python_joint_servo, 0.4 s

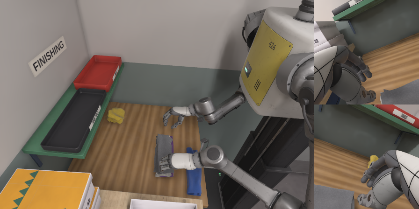R joints -24 16 -43 109 -55 -43 82, 390 -115 125, 37 17 -91, 91 -23 33, 24, tips 15 31 134, 25 70 136, 6 71 136, -11 71 132. L joints -18 26 -49 110 -55 -47 91, 390 133 125, 38 -16 -91, -92 -19 -35, 28, tips 15 -28 134, 25 -73 135, 7 -73 135, -11 -73 131. Torso joints 937. Base. Camera 437 574 885, 3 -75 -66, -100 -8 4
right.servo_j([-0.411, 0.272, -0.743, 1.898, -0.961, -0.744, 1.438])
right.gripper.move(0.024)
right.move_thumb(0.015, 0.031, 0.134)
right.move_index(0.025, 0.070, 0.136)
right.move_middle(0.006, 0.071, 0.136)
right.move_ring(-0.011, 0.071, 0.132)
left.servo_j([-0.313, 0.453, -0.860, 1.913, -0.955, -0.829, 1.592])
left.gripper.move(0.028)
left.move_thumb(0.015, -0.028, 0.134)
left.move_index(0.025, -0.073, 0.135)
left.move_middle(0.007, -0.073, 0.135)
left.move_ring(-0.011, -0.073, 0.131)
torso.move(0.937)
base.move(0.000, 0.000, 0.000)

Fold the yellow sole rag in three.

right.servo_j([-0.409, 0.272, -0.744, 1.904, -0.954, -0.753, 1.429])
right.move_index(0.025, 0.071, 0.135)
left.servo_j([-0.311, 0.453, -0.861, 1.921, -0.946, -0.838, 1.579])
left.move_ring(-0.011, -0.073, 0.132)
